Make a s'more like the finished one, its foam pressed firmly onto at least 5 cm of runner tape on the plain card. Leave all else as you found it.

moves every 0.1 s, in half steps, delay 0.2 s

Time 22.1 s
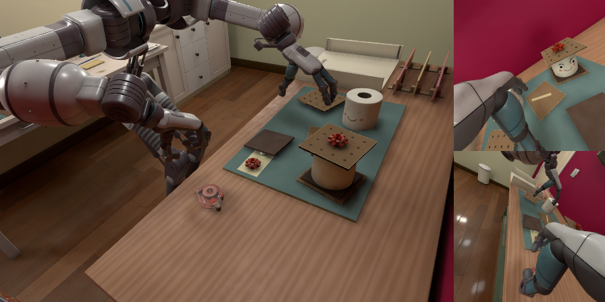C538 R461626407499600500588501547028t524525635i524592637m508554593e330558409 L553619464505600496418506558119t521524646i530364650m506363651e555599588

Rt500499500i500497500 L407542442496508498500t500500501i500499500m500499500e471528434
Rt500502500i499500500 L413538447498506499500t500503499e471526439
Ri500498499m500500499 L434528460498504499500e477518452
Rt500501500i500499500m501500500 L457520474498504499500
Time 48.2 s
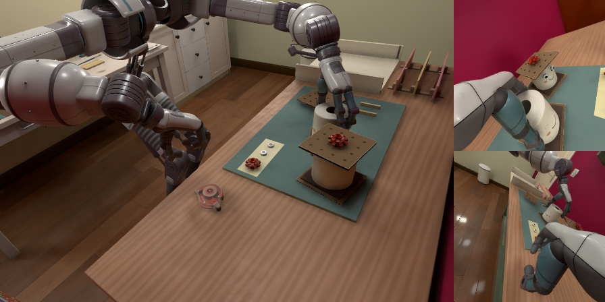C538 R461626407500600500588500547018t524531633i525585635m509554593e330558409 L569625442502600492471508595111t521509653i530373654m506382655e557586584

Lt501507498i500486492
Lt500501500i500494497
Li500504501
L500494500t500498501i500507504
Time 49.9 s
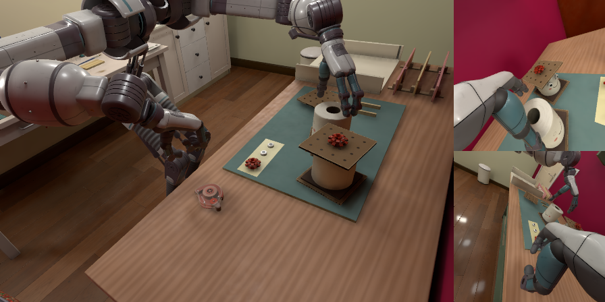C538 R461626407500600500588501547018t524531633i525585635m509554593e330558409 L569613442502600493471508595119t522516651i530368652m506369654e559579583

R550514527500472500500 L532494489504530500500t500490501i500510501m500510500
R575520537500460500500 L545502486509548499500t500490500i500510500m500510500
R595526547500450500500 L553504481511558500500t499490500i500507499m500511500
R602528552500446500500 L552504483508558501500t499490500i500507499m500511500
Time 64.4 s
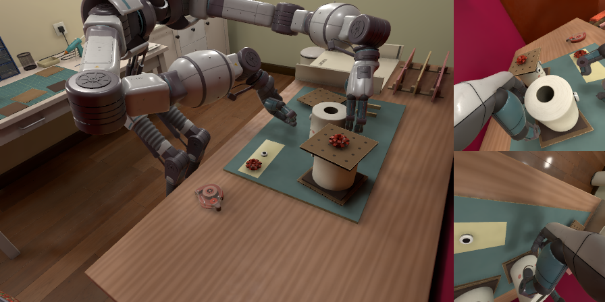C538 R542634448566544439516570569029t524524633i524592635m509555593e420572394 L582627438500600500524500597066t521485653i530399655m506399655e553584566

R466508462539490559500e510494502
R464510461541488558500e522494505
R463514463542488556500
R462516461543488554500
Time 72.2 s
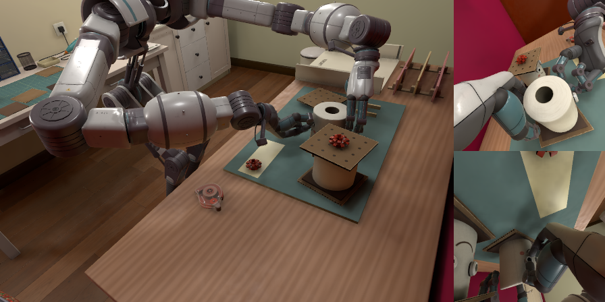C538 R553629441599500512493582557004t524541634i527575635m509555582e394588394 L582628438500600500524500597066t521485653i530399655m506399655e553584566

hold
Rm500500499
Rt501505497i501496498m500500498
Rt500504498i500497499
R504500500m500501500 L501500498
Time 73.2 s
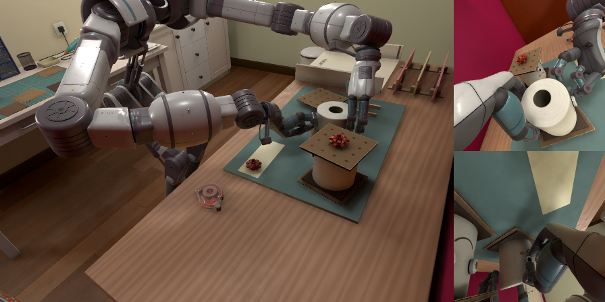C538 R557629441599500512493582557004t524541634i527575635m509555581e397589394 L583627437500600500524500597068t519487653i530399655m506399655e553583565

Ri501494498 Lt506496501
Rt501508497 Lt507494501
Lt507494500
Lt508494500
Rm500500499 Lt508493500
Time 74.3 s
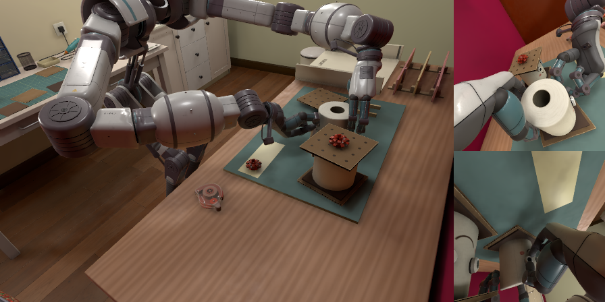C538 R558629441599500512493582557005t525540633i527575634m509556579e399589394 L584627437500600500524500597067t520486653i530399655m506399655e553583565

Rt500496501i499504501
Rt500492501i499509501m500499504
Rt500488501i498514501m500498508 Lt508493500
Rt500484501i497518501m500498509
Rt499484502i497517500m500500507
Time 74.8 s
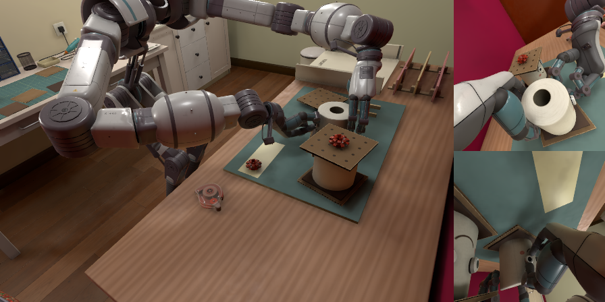C538 R558630441599500512493582557012t525535633i526580634m509555582e399589394 L584627437500600500524500597066t522485653i530399655m506399655e553583565

Rt500487500i498513500m500501505
Lt505495500
Rt500496500i499502500m500500502 Lt503496500
R502498501t500499500i500498501
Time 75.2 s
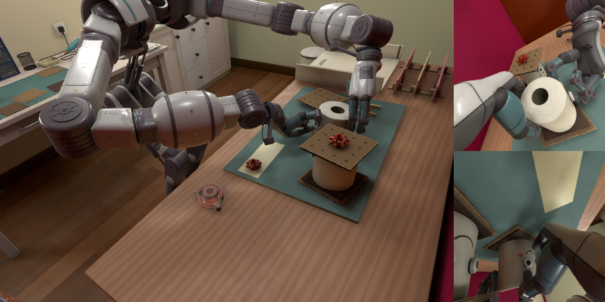C538 R558630441599500512493582557038t524519633i524600634m509555591e399589394 L584627437500600500524500597065t525484653i529398655m506399655e553583565

R496498498t500501500i500496501 Lt502497500i501502500
R492498499t500502500i500495501 Lt501497500
R488498497t501503500i500494500 Lt500498500
R484500498t501503500i500495500
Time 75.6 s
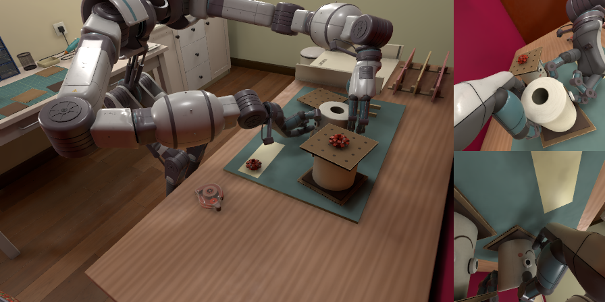C538 R558629441599500512493582557039t525518633i524599635m509554592e398589394 L583627437500600500524500597065t525483653i530398655m506399655e553583565

R480500496t501503500i500497500e482490497 Lt499499500i500502500
R477500497t499503501e480488496 Lt498500500
R471500497i500499500
R467500495 Lt498500500
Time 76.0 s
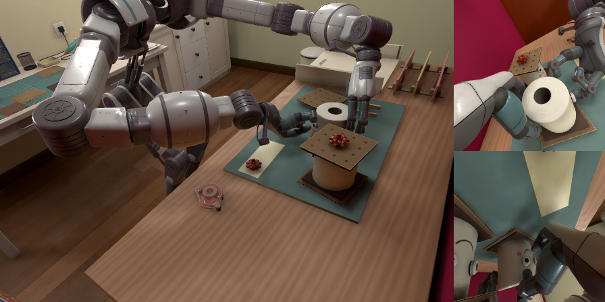C538 R554629441599500512493582557031t526522633i524593635m509554592e396588394 L583628437500600500524500597064t524483653i530399655m506399655e553584565

R476500496t500501500
Lt499501500
Lt499502500
hold
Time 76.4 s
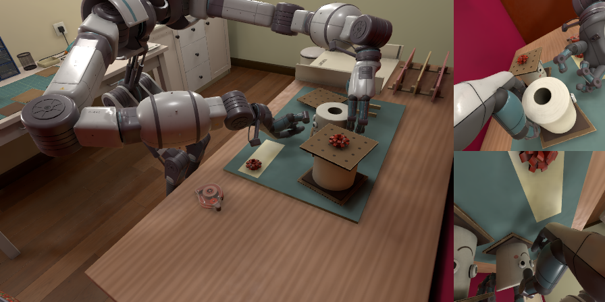C538 R549629440599500512493582557029t524524634i524592635m509554592e390586394 L583627437500600500524500597064t522483653i530399655m506399655e553584565

Li499501500
R495500496500500504500t499497503i499502503 L500492500t500503500i499498500m500497500
R488500493501500513500 L503480499t500507500i499493500m500493500
R475498488504502528500 L508456501t500510500i500490500m500491500
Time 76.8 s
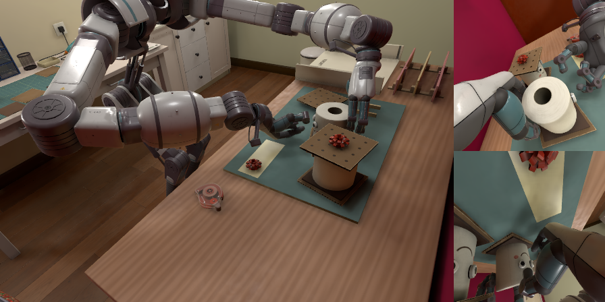C538 R549629440599500512493582557028t524524634i524592636m509554592e390587394 L583628437500600500524500597066t521485654i530400655m506399655e553584565

R460498482507502546500 L513430505t500511500i501489500m500490500
R452496474509504562500e518458492 L511424531500496500500t500511500i501489500m500489500
R447496472510506571500e533456492 L502446568501488498500t500511500i500489500m500489500e528480580
R446498474509508573500e545462495 L496478604501478498500t500511500i500490500m500489500e535498631
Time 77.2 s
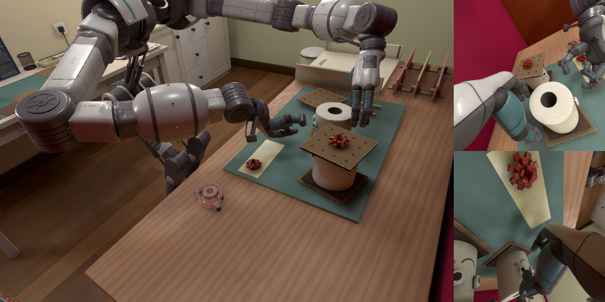C538 R544630438598517511479578559032t524522637i524594638m509554593e390583393 L585620437500600500524500597085t521495654i530389655m506389655e553580564

R448502474507510574500e555470497 L493494618501468498500t500510499i500493500m500490500e531506647
R449500473507512574500e565474499 L491500617498464499500t500510498i500491498m500490499e521506645
R449502471504512575500e573476502 L487506611501462498500t500510496i500490496m500490497
R450504469504514575500e576480505 L488504608501462498500t500511494i500489494m500489494
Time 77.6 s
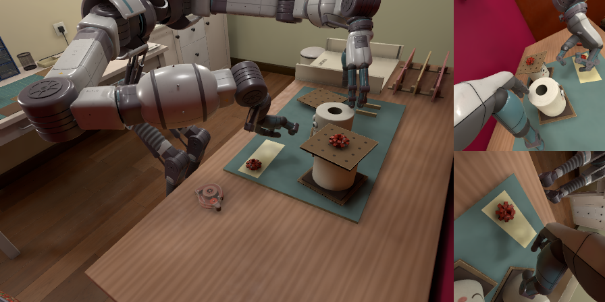C538 R533632432580560509450557565032t524522637i524594638m509554593e396575392 L585612454502600501510499600115t521510653i530375655m506375655e559578585

R451506471500516574500e577486508 L488504603501462498500t500511493i500489493m500489493
R453506472498518573500e578486510 L492504605501460498500t502511493i500488492m500489492
R454510475495518569500 L490508604501460498500t499507495
R462508478495516559500 L491518602501462498500
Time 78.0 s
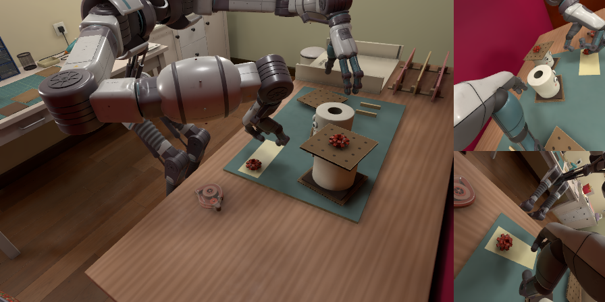C538 R519634425537593505435523573032t524522637i524594638m509554593e409571392 L582613478504600501480500598119t521524646i530361647m506359648e561578611

R474506485495510543500 L490538598499462497500t499501499
R484504491496506526500 L491562581501464498500
L493580555501468498500t501501500e481530551
L497578529501478498500e488526525
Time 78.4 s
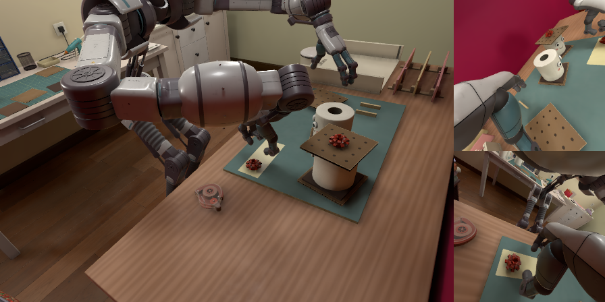C538 R511635421503600501438501578032t524522637i524594638m509554593e420571394 L580618499506600502454501589119t521529642i530354643m506354644e557579632

R501502498 L498560510501486498500
L500534500500492500500
hold
L500504500
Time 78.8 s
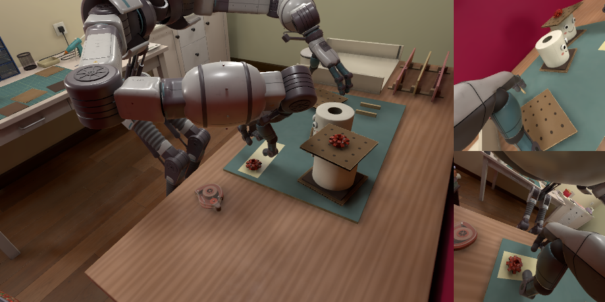C538 R510636420500600499438501579032t524522637i524594638m509554593e422570395 L579632504507600503441502581119t522530642i530354643m506354644e554585639

hold
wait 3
L500498500
L499498502
hold
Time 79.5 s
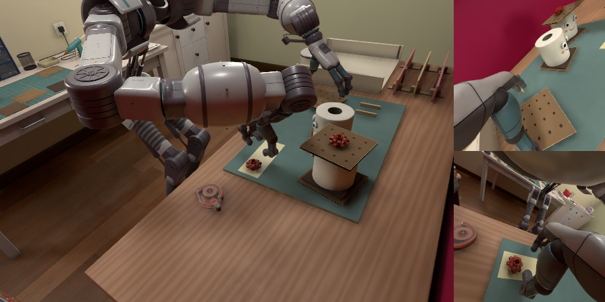C538 R510636420500600499438501579032t524522637i524594638m509554593e422571395 L579633504506600503441502580119t522530642i530354643m506354644e554586639

hold
hold
L500514500
L498530499
L497548501
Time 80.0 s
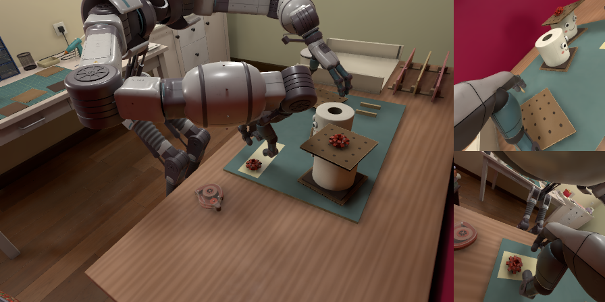C538 R510636420500600499438501579032t524522637i524594638m509554593e422571395 L579633504506600503441502581119t522530642i530354643m506354644e554586639

L497554501
L499550502
L500534500
L500516500
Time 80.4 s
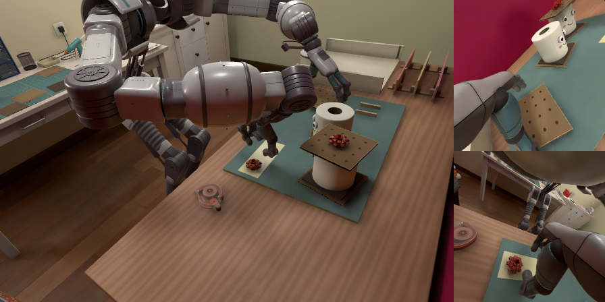C538 R510636420500600499438501579032t524522637i524594638m509554593e422571395 L579639505506600503441501580119t522530642i530354643m506354644e553590639

hold
hold
Lt500498501i500502501m500501501
L500500500500498500500t500495503i500505504m500504504
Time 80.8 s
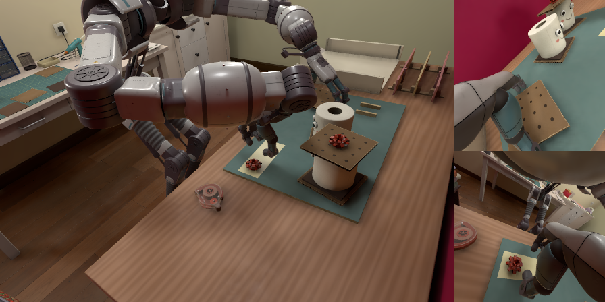C538 R510636420500600499438501579032t524522637i524594638m509554593e422571395 L579645505506600503441502581119t522530642i530354643m506354644e552592640

Lt500491505i500509506m500508506
Lt500490507i500510507m500510507
Li500511506m500511506
Lt500497502i500504502m500505503
Lt500493503i500503501m500500499
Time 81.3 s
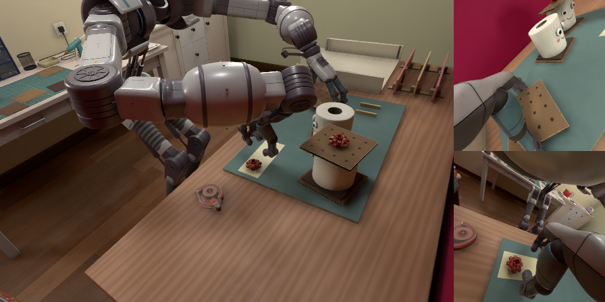C538 R510636420500600499438501579032t524522637i524594638m509554593e422571395 L579645505506600503440502580119t521521649i530363650m506363651e552592640

Lt500490503i500503501m500500499
hold
L502494501
L503484499i500504501
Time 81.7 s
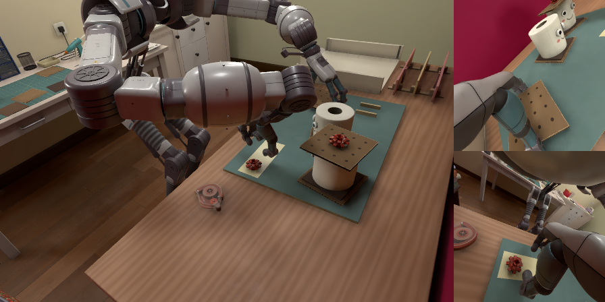C538 R510636420500600499438501579032t524522637i524594638m509554593e422571395 L579645505506600503440502580119t521521649i530364650m506364651e552592640

L501468498e506480502
L498456499e507474499
L500430500500494500500e510466497
L500408496500488500500e512462486
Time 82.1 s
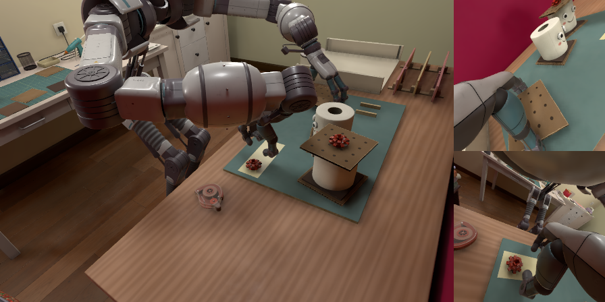C538 R510636420500600499438501579032t524522637i524594638m509554593e422571395 L579642505506600503440502580119t521517650i530364650m506364651e553591639

L498394480500482500500e519458464
L493398458500478500500e523462438
L490420429502476501500e528470405
L487448406502474501500e526478379
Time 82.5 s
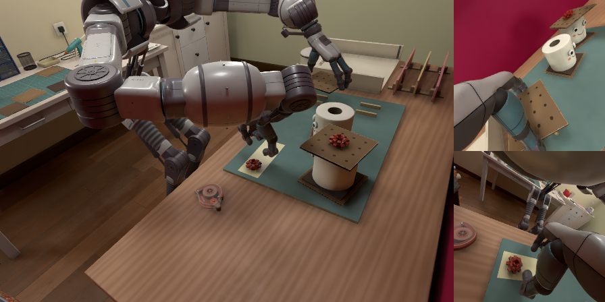C538 R510635420500600499438501579032t524522637i524594638m509554593e422570395 L578623502506600503433502574119t521517650i530364650m506364651e555583637

L483474387502472501500e520488361
L483486383500472500500t500496501i500505502m500502500e511492357
L484496381501472498500e502498358
L483498383501472498500e494494357
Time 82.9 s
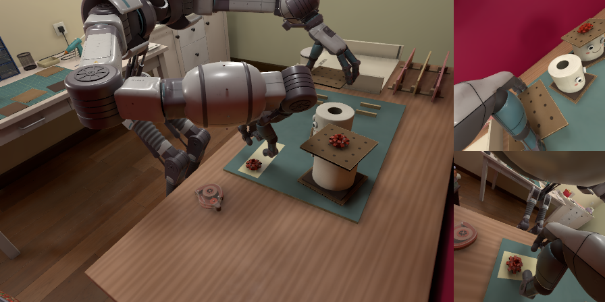C538 R510636420500600499438501579032t524522637i524594638m509554593e422571395 L576613484504600504420501561119t521517650i530364650m506364651e560579615

L484498381501474498500e486492360
L483498383499476497500e478490364
L483498387499478497500e472490372
L483500398499482497500e469490386
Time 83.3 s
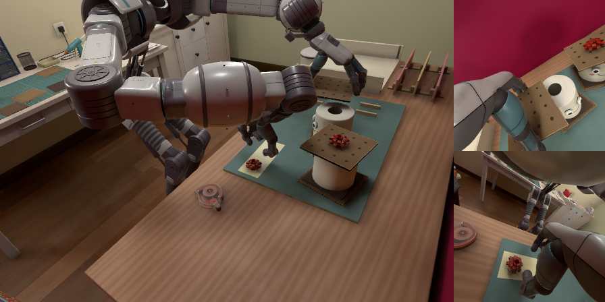C538 R510636420500600499438501579032t524522637i524594638m509554593e422571395 L573612463503600506411500546119t521518650i530365650m506365651e559577586

L490504425499488497500
L495508455
L499508482
L500504496498500499500
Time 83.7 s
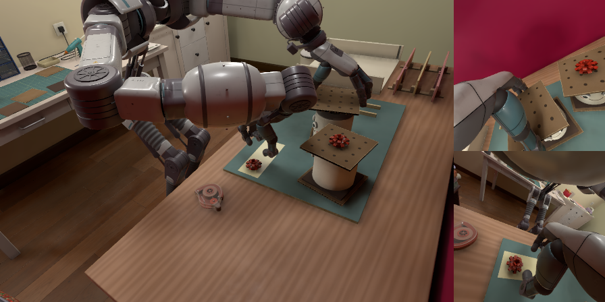C538 R510636420500600499438501579032t524522637i524594638m509554593e422570395 L570612443503600506406501535119t521518650i530365651m506365651e554575564

L502500501
hold
hold
R496508494 L500506500497500501500
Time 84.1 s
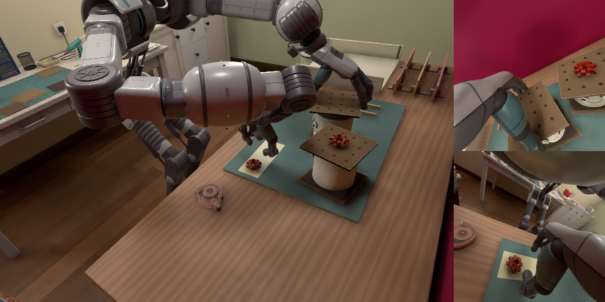C538 R510636420500600499438501579032t524522637i524594638m509554593e422570395 L570613441504600505406502534119t521518650i530365651m506365651e553576561

R492518488 L500514500495500502500
R485534479 L502520501490500503500
R484544476 L500522500490502503500
R486546481e492510499 L500520500
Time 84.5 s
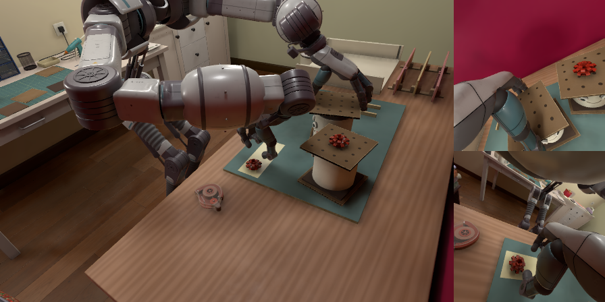C538 R509638419500600499438501579032t524522637i524594638m509554593e422571395 L570615441503600503406502534119t521518650i530365651m506365651e553577562

R495540491 L500516500497500501500
R499530497500500500500 L500510500
R500524500
R500512500
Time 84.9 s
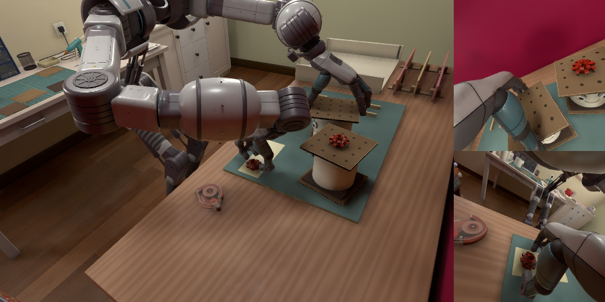C538 R507646416500600500438500579032t524522637i524594638m509554593e420573394 L570618441502600499406502534119t521518650i530365651m506365651e553581565

hold
Ri500501500
hold
hold
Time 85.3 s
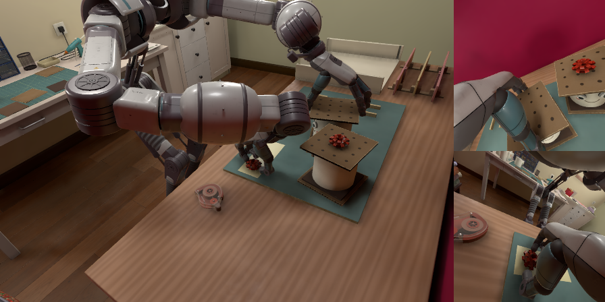C538 R507648416500600500438500579032t524522637i524594638m509554593e420575395 L570619441502600499406502534119t521518650i530365651m506365651e553581565

Rt501504497i501497498 Lt500498501i500502501
Rt500507497i501493498 Lt500499500i500499500m500500501
Rt500510497i501490498 Lt500500499m500499500
Rt500509499i500501500 Lt500501499i500500499m500499499
Rt500501501i500498499 Li500500499m500499498
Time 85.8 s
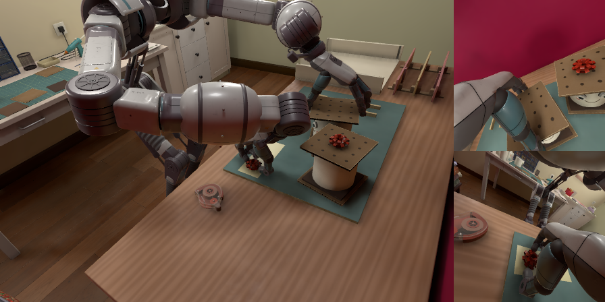C538 R507649416500600500438500579029t524524635i524592637m509554593e420575395 L570619441502600499406502534119t521518650i530364651m506365651e553581565

Rt501496501i501496498m500500499 Lt500501499i500499498m500498498
Ri501494498m500499496 Lt499505497i500494497m500495497
Rt500500498i501493499 Lt500510494i500491494m500493496
Rt500503498m500500496 Lt498507496i500494496
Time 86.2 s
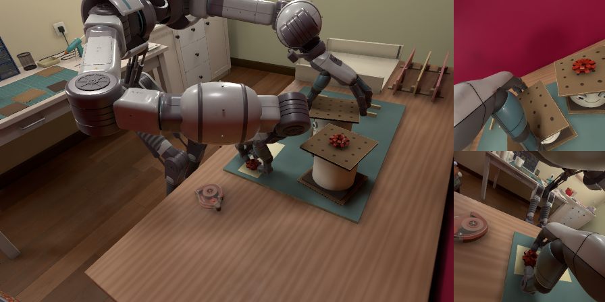C538 R507649416500600500438500579023t524528635i525590636m509554592e420575395 L570619441502600499406502534119t521520648i530363649m506363650e553581565

Rt500504498m500500496 Li500498499
Rm500500496 Lt501500500
Rm500500496
hold
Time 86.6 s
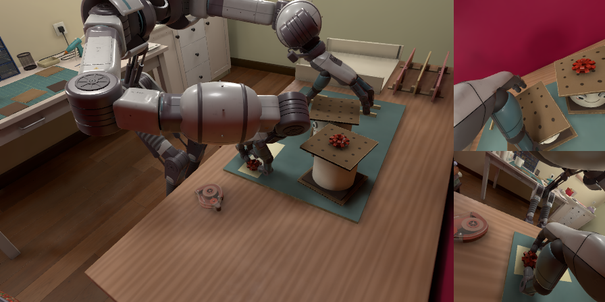C538 R507649416500600500438500579022t524527634i525586635m509554587e420575395 L570619441502600499406502534119t520528644i530355644m506356646e553581565

Rm500501498
hold
hold
hold
Rt500503499i501496499
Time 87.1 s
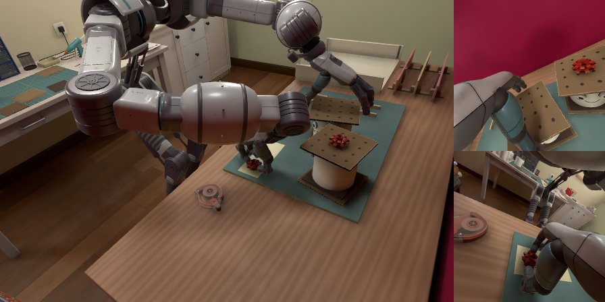C538 R507649416500600500438500579021t525529633i525585635m509555582e420575395 L570619441502600499406502534119t522528644i530356645m506356646e553581565

hold
hold
hold
R500496500 L500486500
R500490500 L500470504
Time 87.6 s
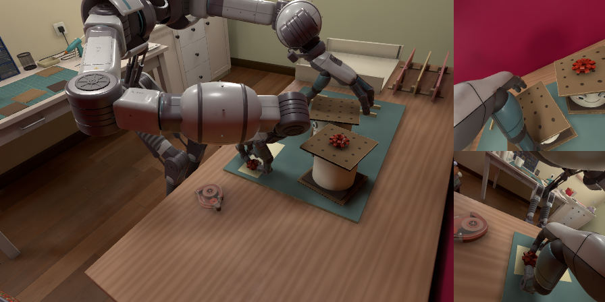C538 R507649416500600500438500579019t525530633i526585635m509555582e420575395 L570619441502600499406502534119t522528644i530356645m506356646e553581565

R500484500 L498452527e512474522
R500480500 L496448557e521474550
R499466502 L496454589e527482578
R503448503500504500500 L495466608e525496597
